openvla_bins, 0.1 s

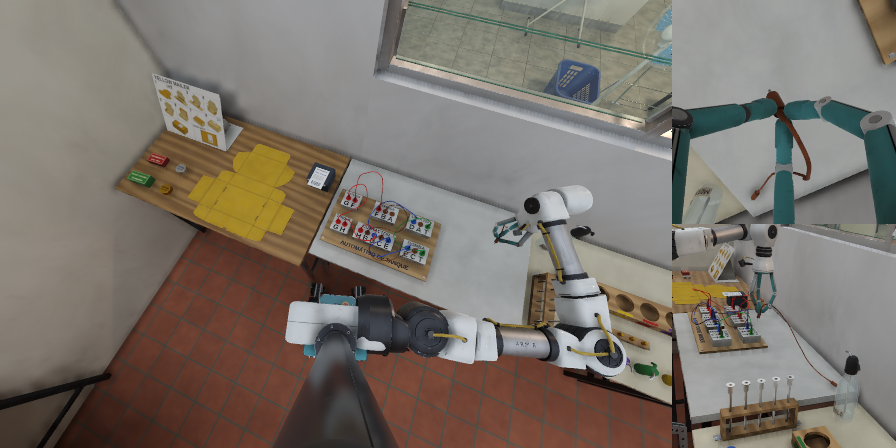R 641 48 906, 2 38 92, -11 -92 38, 6, tips 0 -14 200, 6 3 200, -6 4 200. Base. Camera 1109, -1 -36 -93

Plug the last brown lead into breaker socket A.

115 115 133 133 125 121 0 128 128 128 128 128 128 128 128 128 128 128 128
